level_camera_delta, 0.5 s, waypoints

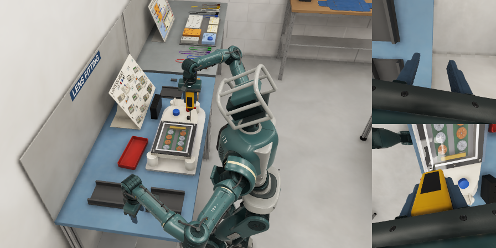R -1 1060 1322, 0 100 1, -99 -1 13, 42. L -223 1189 735, -1 100 1, -35 1 -94, 50. Base. Camera 1364, -1 68 73, 100 2 0

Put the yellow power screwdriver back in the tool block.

R512492694500498500490 L500500500
